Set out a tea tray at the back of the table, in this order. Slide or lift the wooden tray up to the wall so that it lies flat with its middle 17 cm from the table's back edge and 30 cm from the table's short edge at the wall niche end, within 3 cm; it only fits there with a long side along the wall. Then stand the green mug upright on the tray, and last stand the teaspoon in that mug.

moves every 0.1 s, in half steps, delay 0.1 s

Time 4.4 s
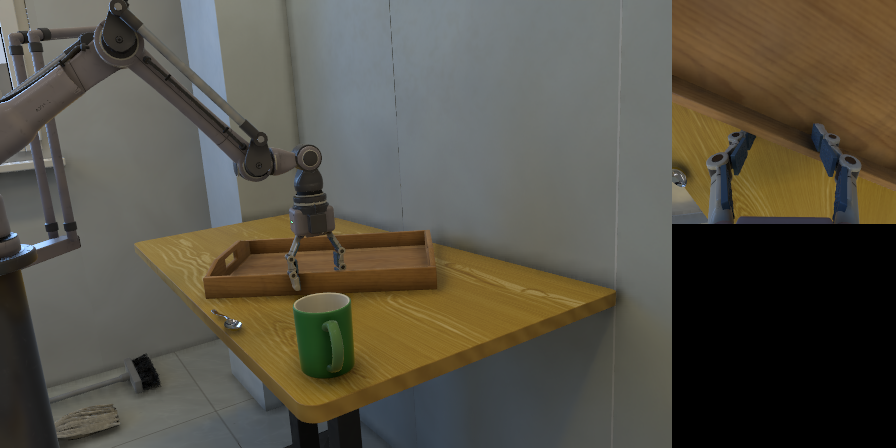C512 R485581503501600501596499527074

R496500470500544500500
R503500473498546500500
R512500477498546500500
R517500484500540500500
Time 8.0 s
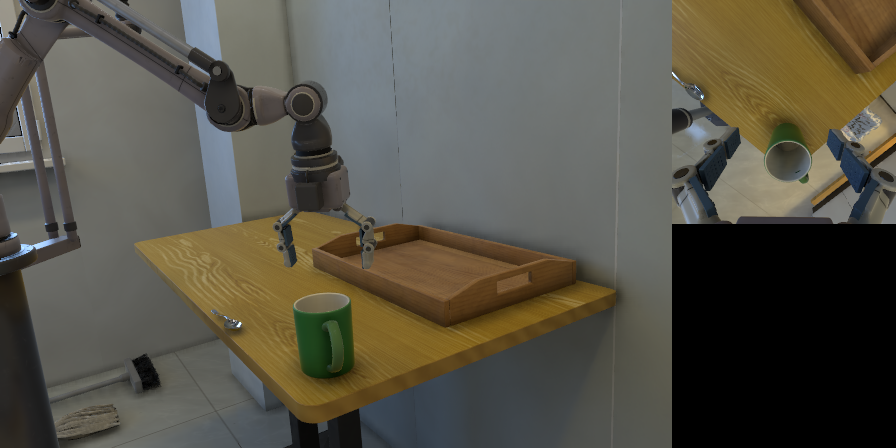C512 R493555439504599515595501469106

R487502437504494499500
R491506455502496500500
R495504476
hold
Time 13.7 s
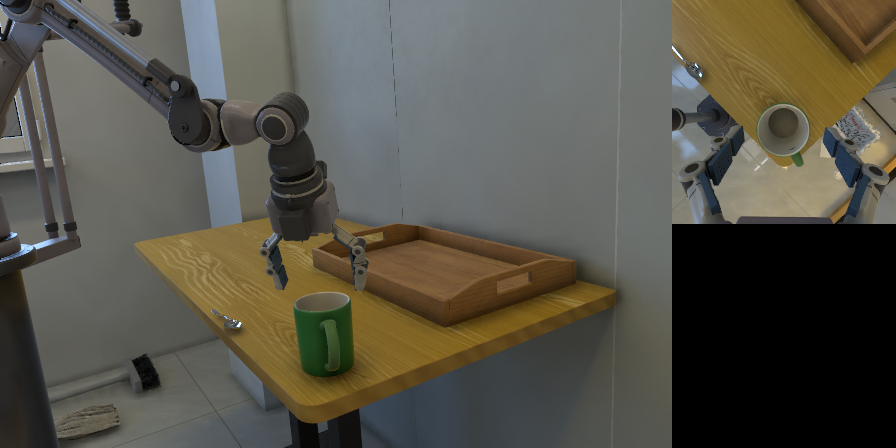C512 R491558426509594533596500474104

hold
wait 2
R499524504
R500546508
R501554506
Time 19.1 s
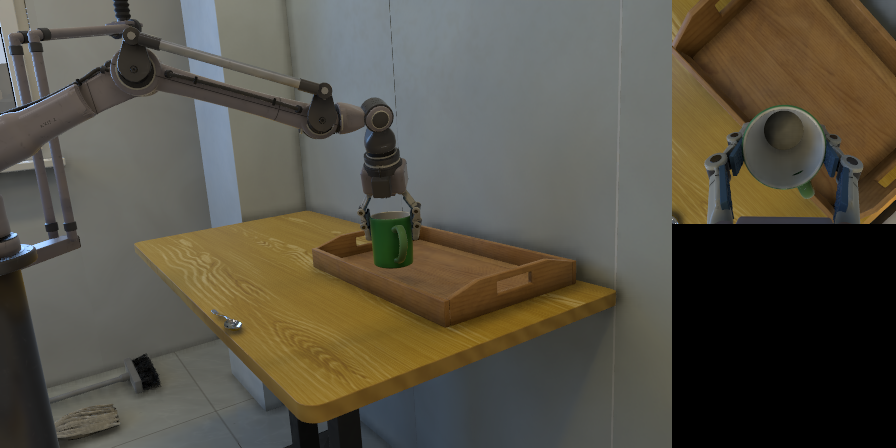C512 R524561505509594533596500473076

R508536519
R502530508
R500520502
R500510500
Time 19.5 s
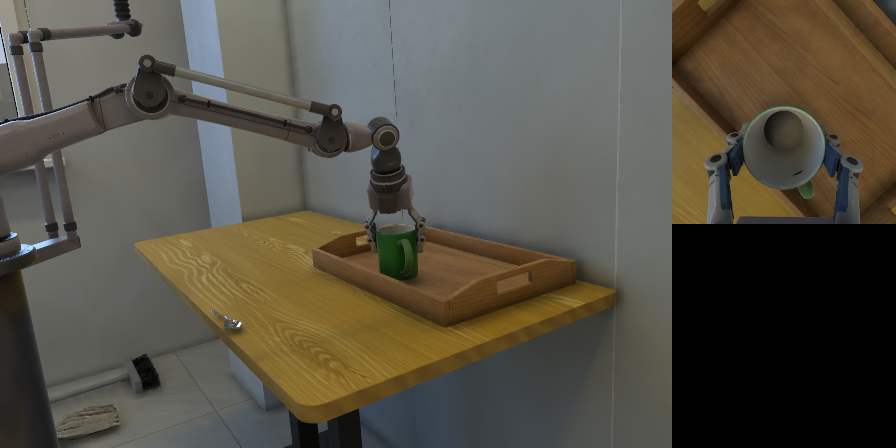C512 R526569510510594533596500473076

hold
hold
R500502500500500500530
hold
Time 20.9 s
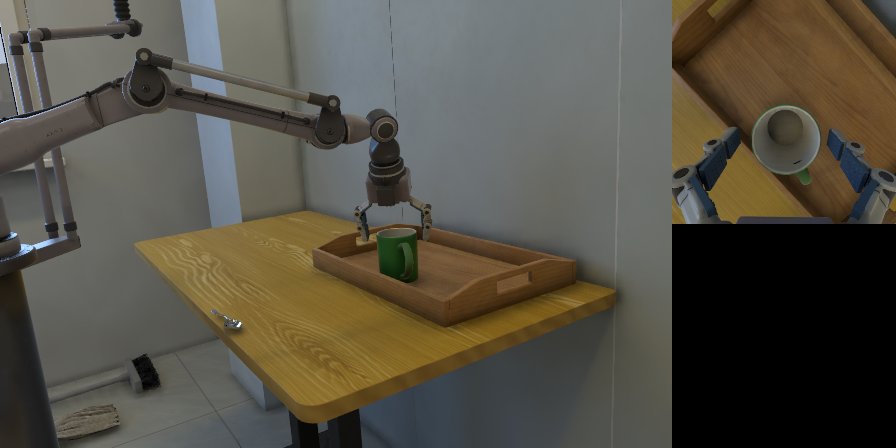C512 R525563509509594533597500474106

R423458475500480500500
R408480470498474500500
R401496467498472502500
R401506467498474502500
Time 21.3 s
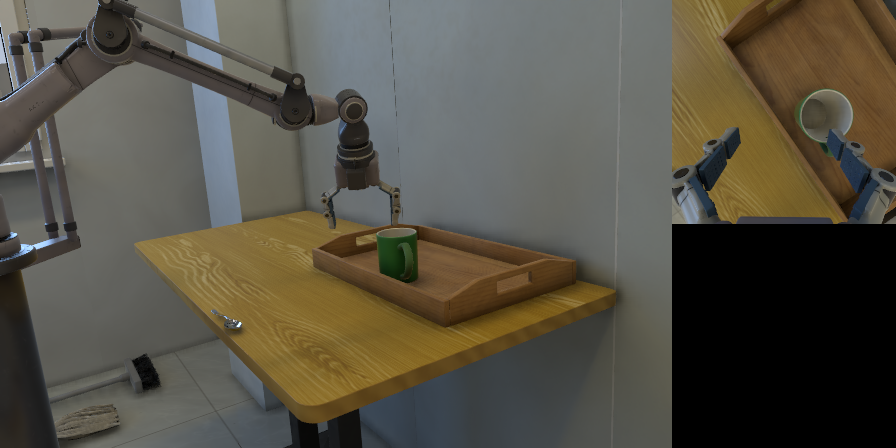C512 R507555504504594534600500490106

R401512467500474502500
R401516467499472504500
R404520469499472504500
R404522469499474504500
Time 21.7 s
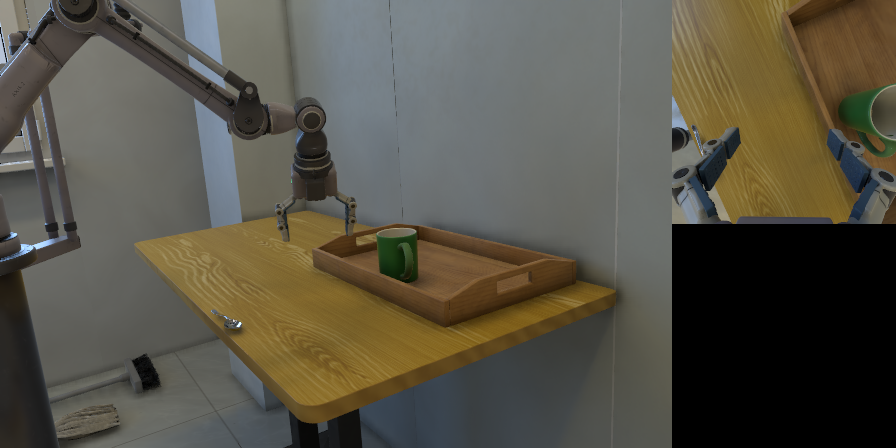C512 R486558497496594533599501510106

R402522469499474504500
R402524469499474504500
R404524469499474504500
R406522468499474504500
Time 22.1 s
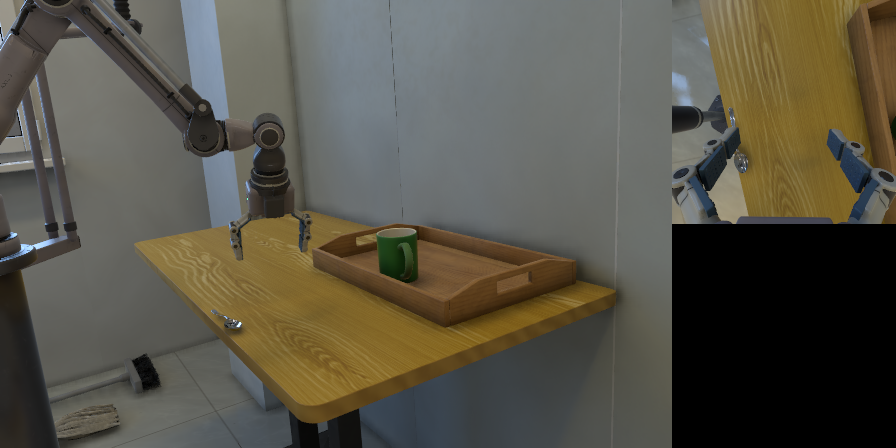C512 R464563491488594532596503529106

R412522469499474504500
R421520473499478504500
R439516480499482504500
R454512485498488502500
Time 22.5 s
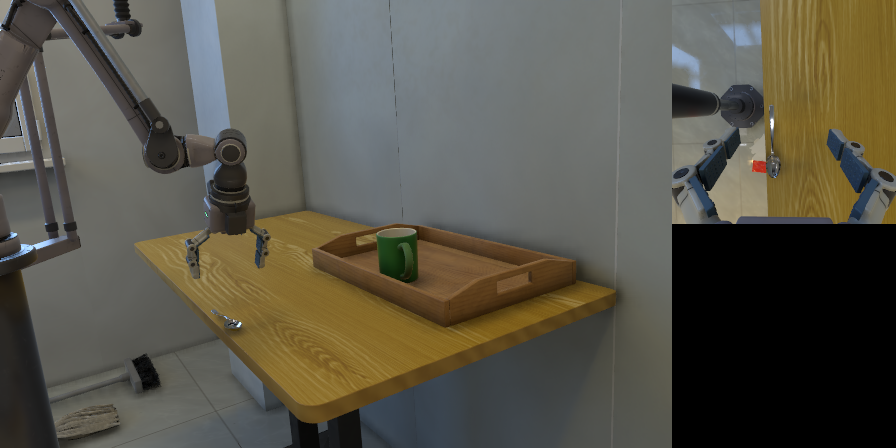C512 R444568485480594528588505547106

R476506493500494502500
hold
hold
hold
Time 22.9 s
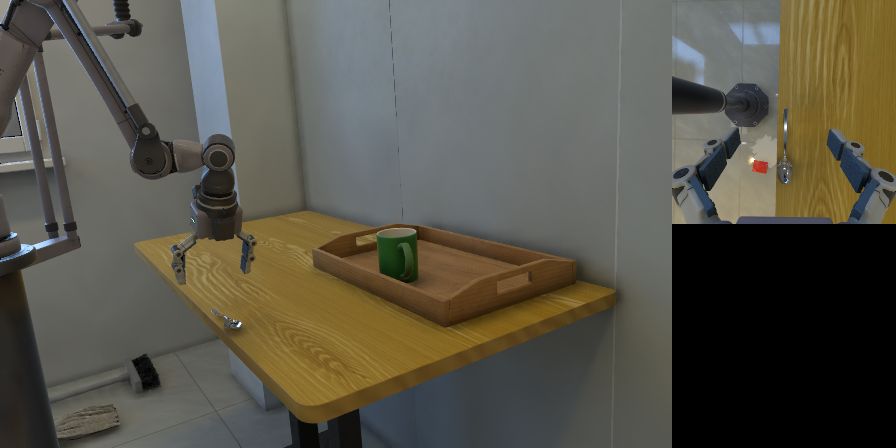C512 R441569484478594528587505549106

R500500500
R500506500498500500460
R500516500498500498460
R500526500500500498460
R500530500500500500460
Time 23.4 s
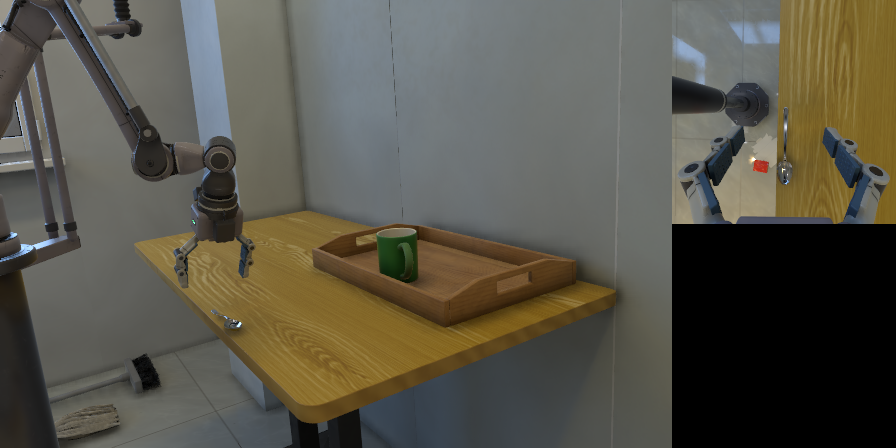C512 R441571484479594527587506549089

R500528500500500500463
R500526500
R500524500
R500520500
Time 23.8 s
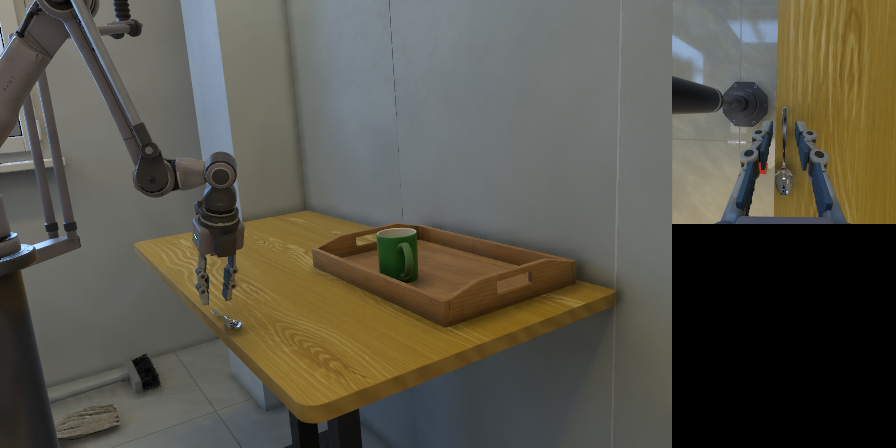C512 R441577484479594527587505549030

R500518500
R500516500
R500512500
R500510500
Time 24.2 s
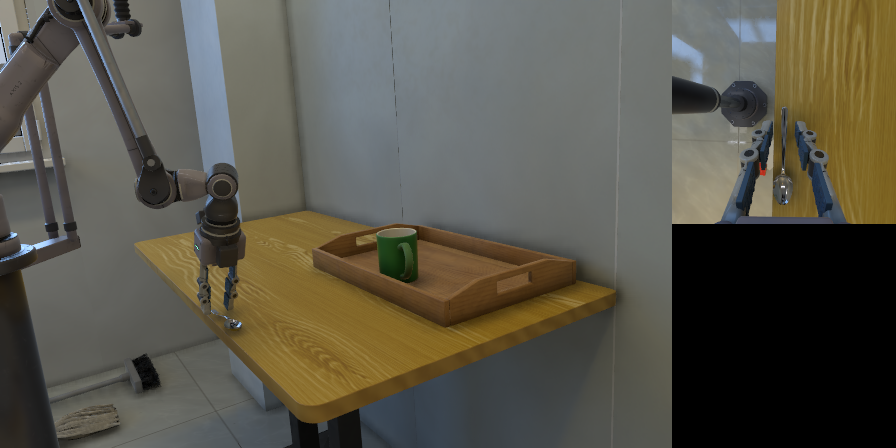C512 R441581484479594527587505549030

R500508500
hold
hold
R502502498498500502500
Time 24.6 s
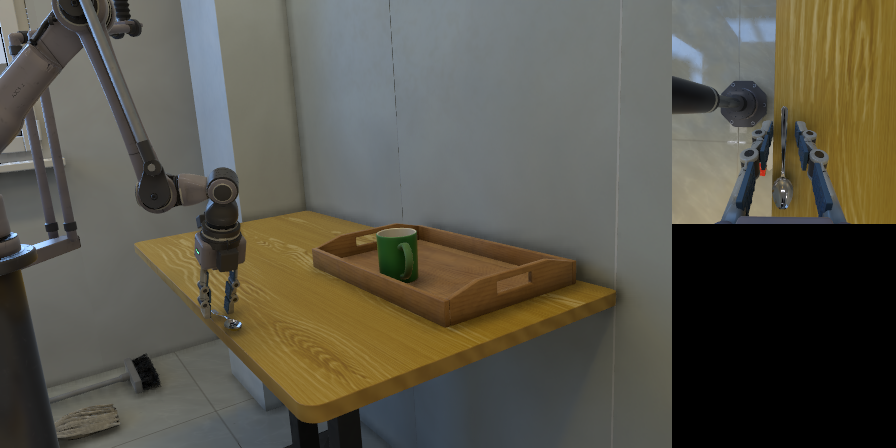C512 R441583484479594527587505549030

R502504498497500505500
hold
R502504498
R502504498498500500500
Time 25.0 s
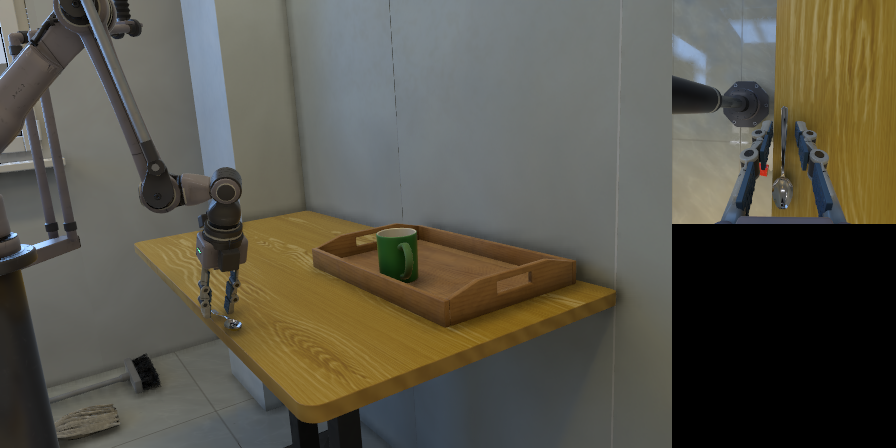C512 R441583484477594526587507550030

hold
R502504498498500500470
hold
hold
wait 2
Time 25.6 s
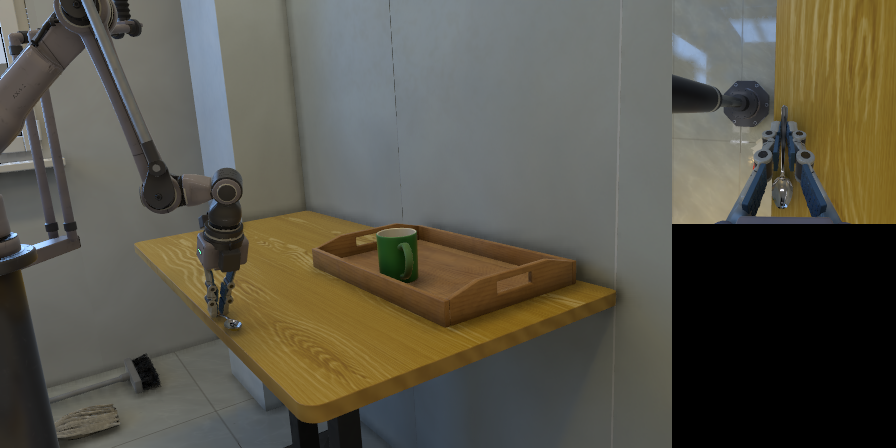C512 R441583484477594526587508550007

hold
R516482507504504499500
R534462515508508498500
R549452520516514497500
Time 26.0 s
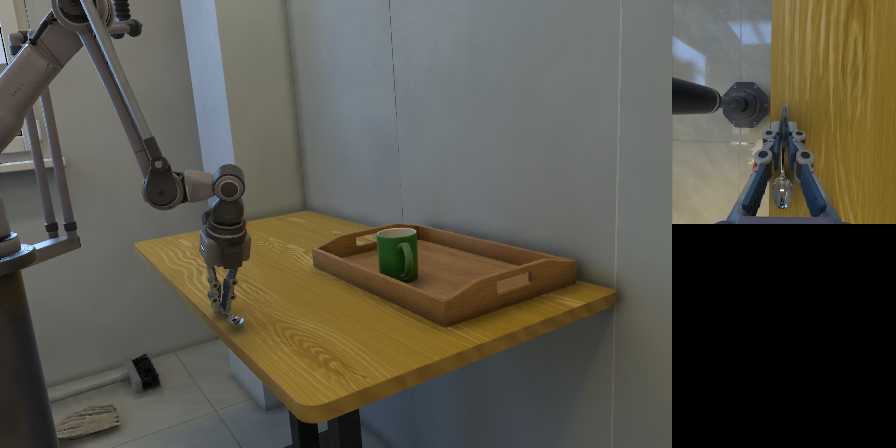C512 R444580485478593528588507548007

R560452522522522496500
R562454524525524495500
R562458524527524494500
R562460524527526494500
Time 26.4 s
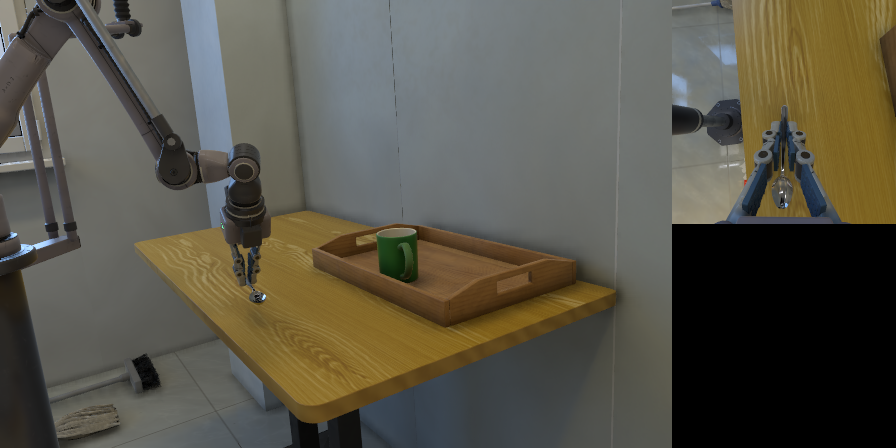C512 R458569490488587548595496532007

R562460524527526494500
R562460524527526494500
R564460522527526494500
R564460522527524494500
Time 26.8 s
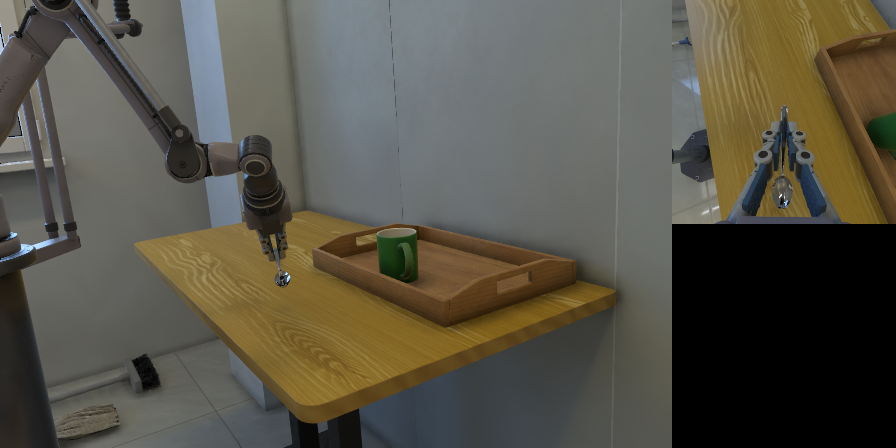C512 R470561495500577564598488514007

R562460522527524494500
R562460522527526494500
R562460522527526494500
R564458522525524495500
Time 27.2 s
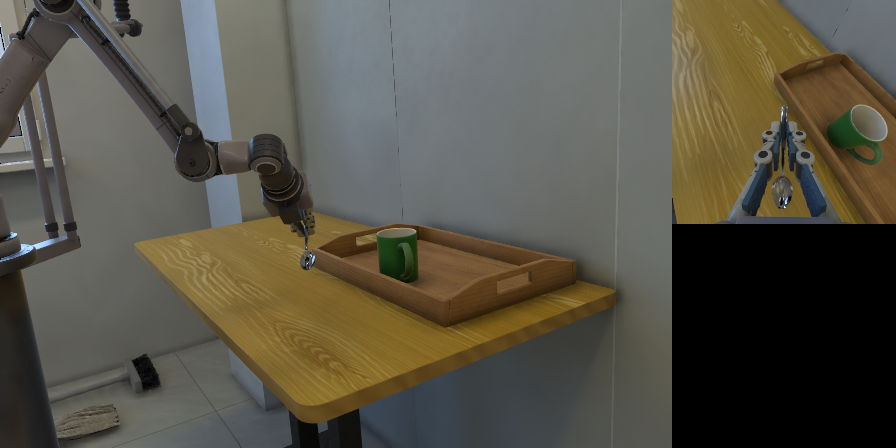C512 R484552499517562576598483492007

R564456522525524495500
R562456522527526494500
R562456522527526494500
R562458522527526494500
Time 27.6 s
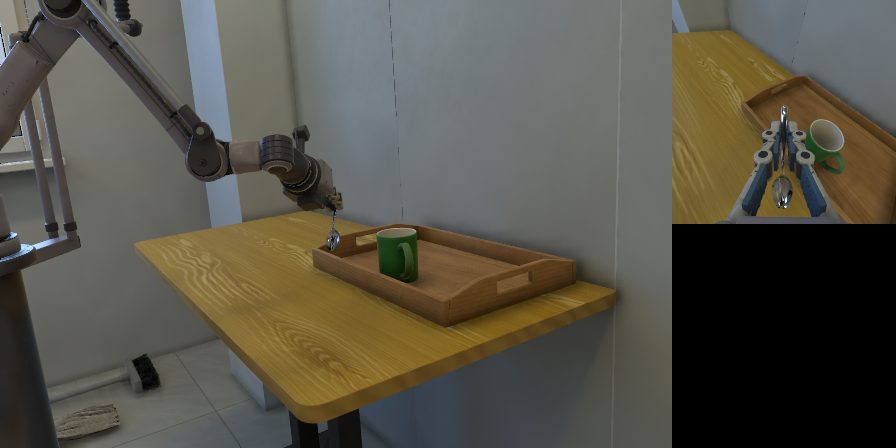C512 R498542503534546582594483471007

R561462520527526494500
R561466520527524494500
R561472520527524494500
R559482520525526495500
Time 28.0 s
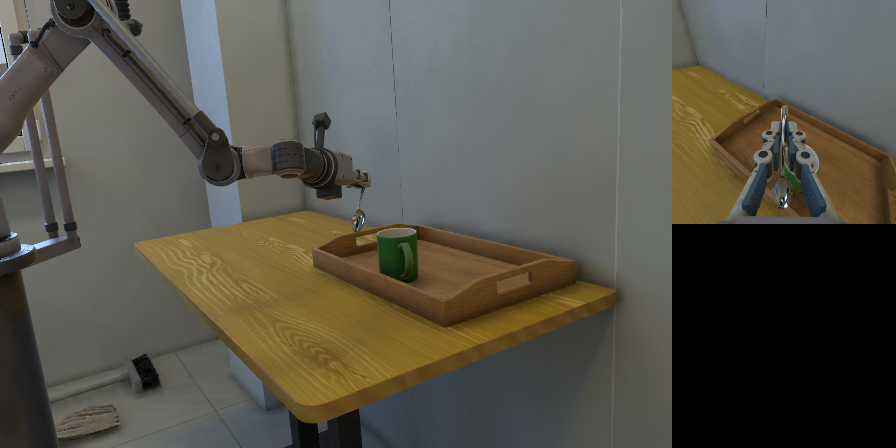C512 R512534508551527582586488451007

R557490519525524495500
R555496517525522495500
R548502515524520495500
R537506513518518496500
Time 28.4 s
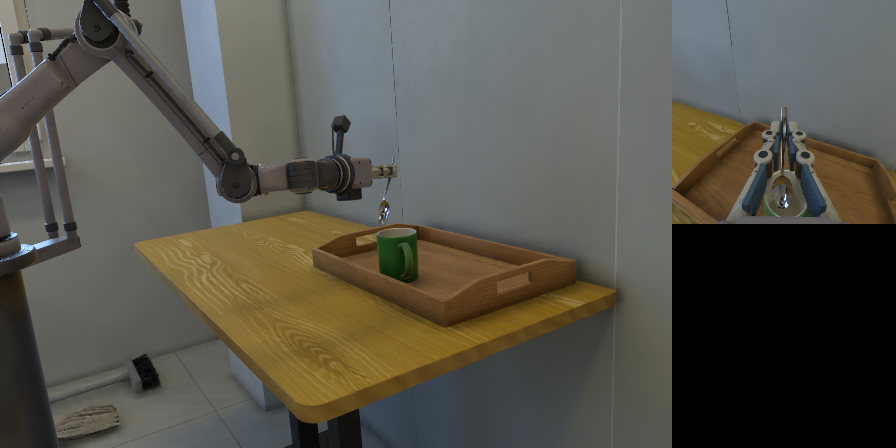C512 R525532511565509575576495435007

R526506509512514498500
R513504505506506499500
hold
hold
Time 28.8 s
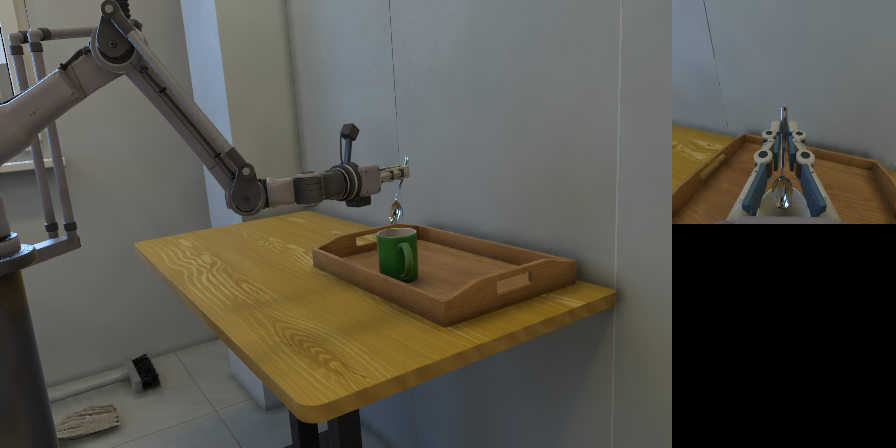C512 R529533513571502570570499429007

hold
R500520498
R500542498
R499554496502500500500
R497560496
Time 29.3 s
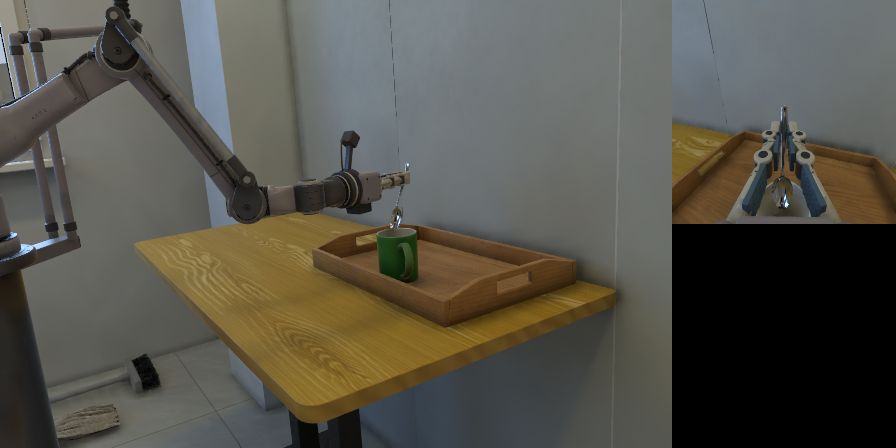C512 R529537512571502570570499429007

R497560496
R497558496
R497550496
R500540498
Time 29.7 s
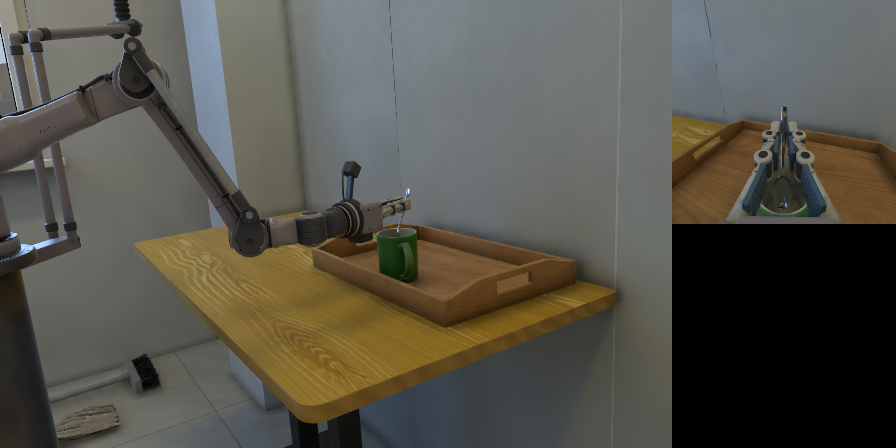C512 R529550512571501570570500429007

R500530500
R500522500
R498512500
hold
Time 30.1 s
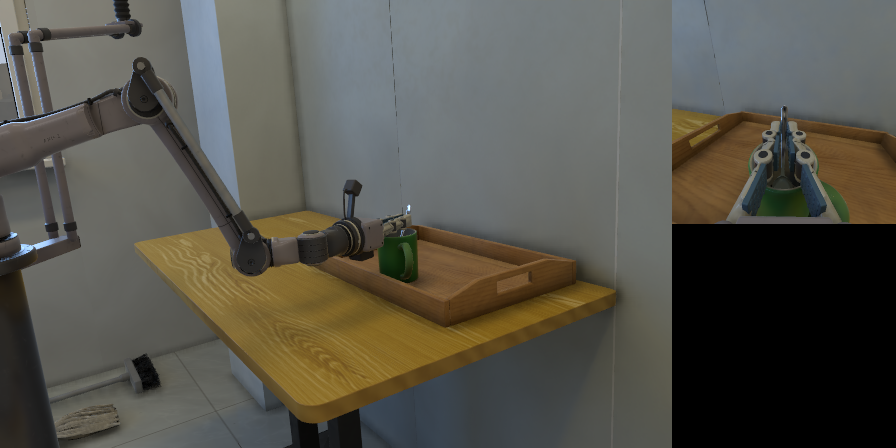C512 R529558511571502570570500429007

R500500500
hold
R500498500500502500529
hold
R500500500
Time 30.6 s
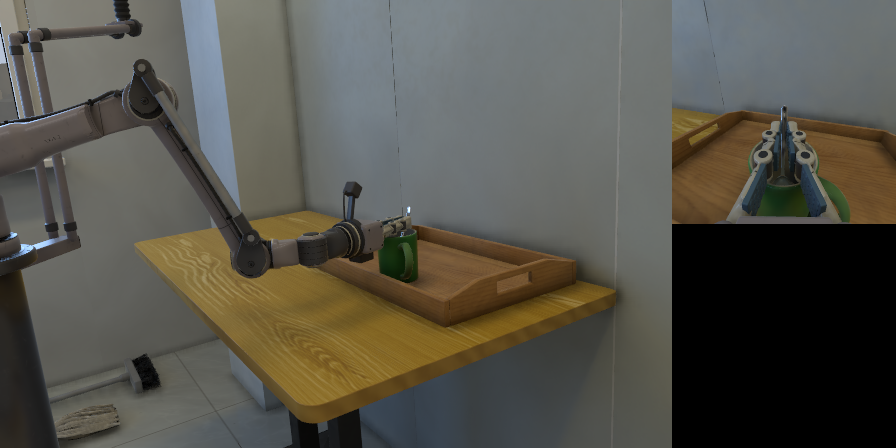C512 R529558511571502570570500429007

hold
hold
hold
R490482490500500500540
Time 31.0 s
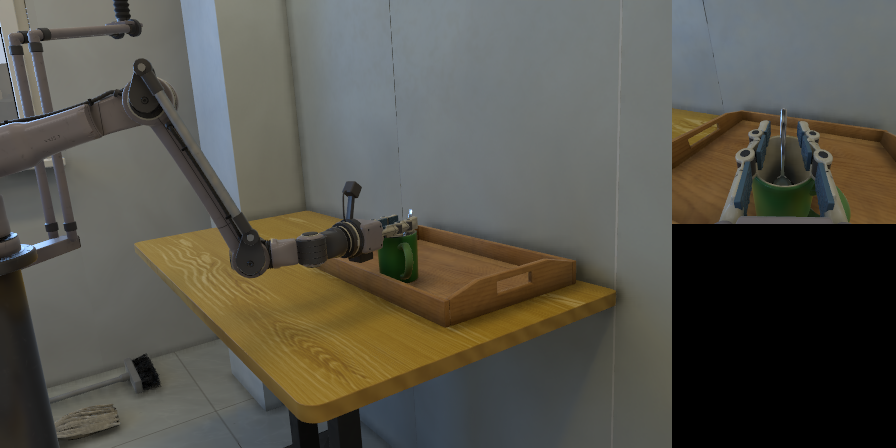C512 R529558511572502570570500428036

R477462478500500500540
R465446470500500500540
R459438468500498500540
R454430465500498500534
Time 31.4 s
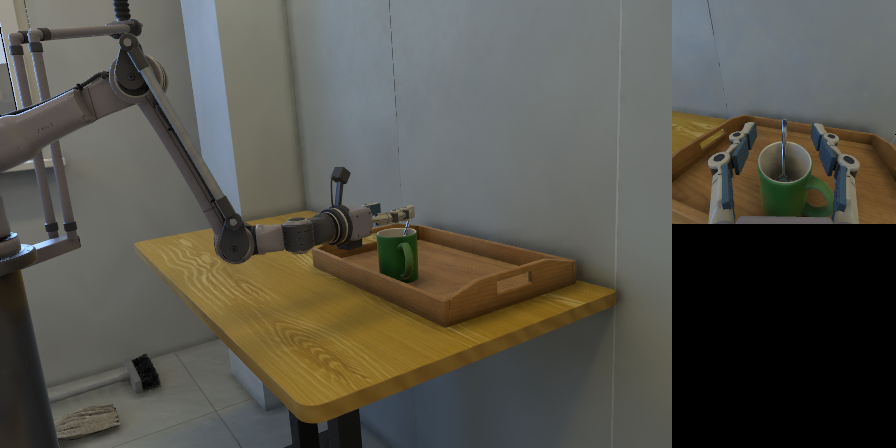C512 R521547505571502570570500429088

R454428467
R457434468
R462442473502500500500
R471454479
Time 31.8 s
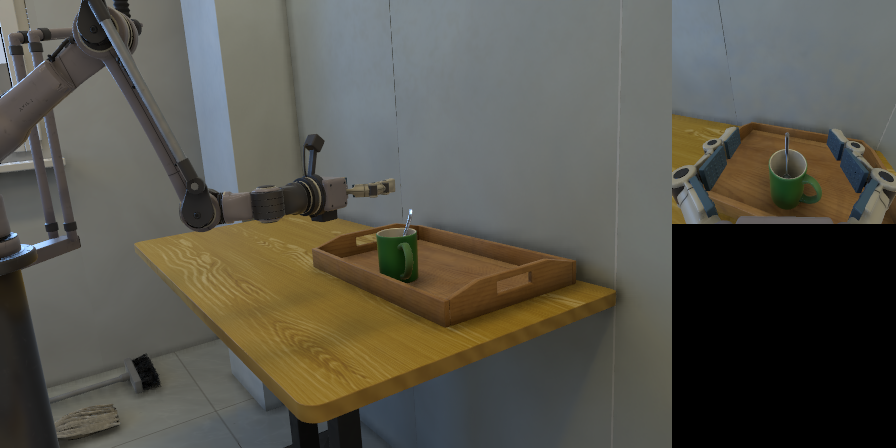C512 R513534499571502570570500429106

R480466484
R488482492
hold
R500498500
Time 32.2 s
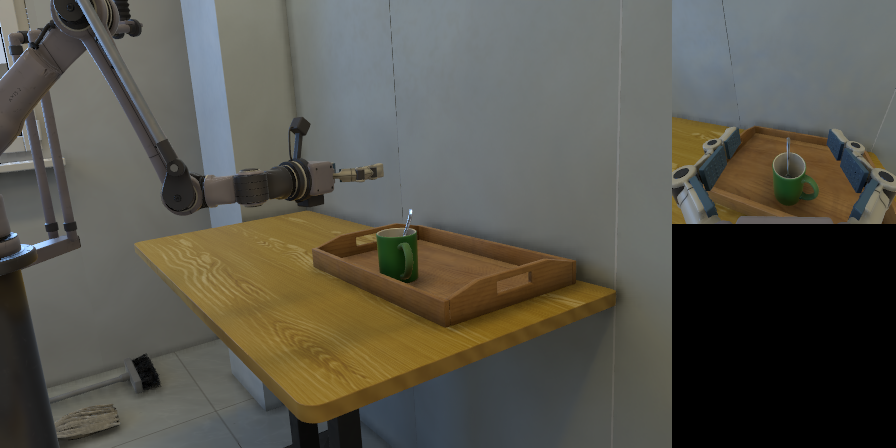C512 R509528497571502570570500429106

hold
hold
hold
hold
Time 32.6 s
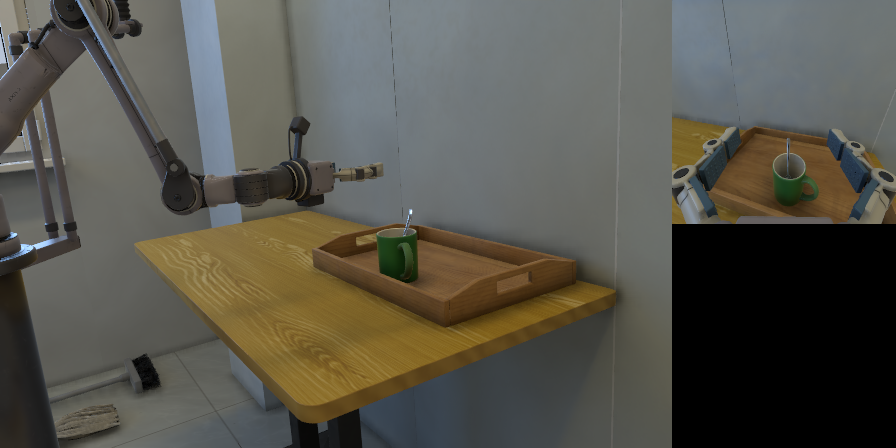C512 R509528497571502570570500429106

hold
hold
hold
hold
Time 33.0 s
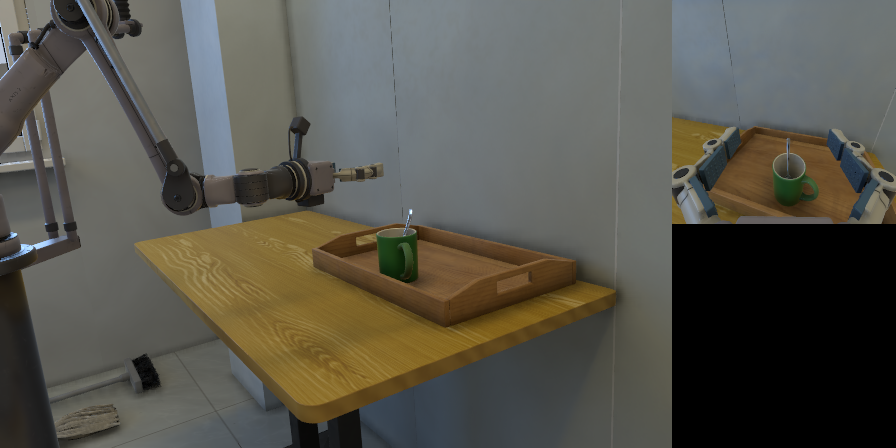C512 R509528497571502570570500429106

hold
hold
hold
hold
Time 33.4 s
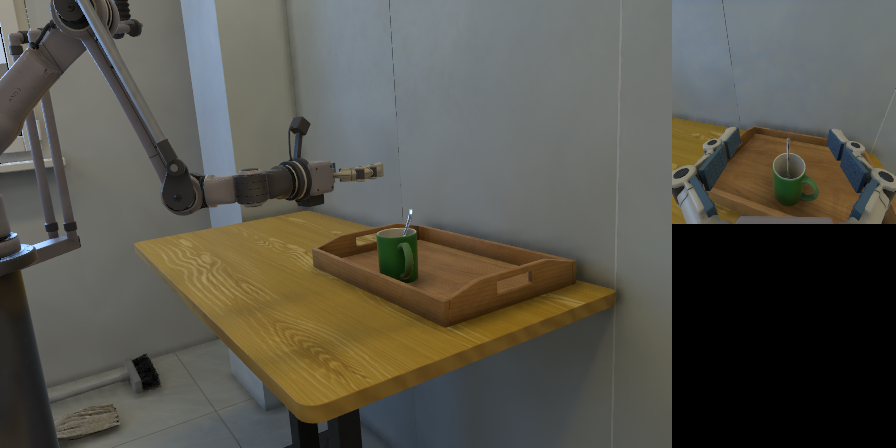C512 R509528497571502570570500429106

done
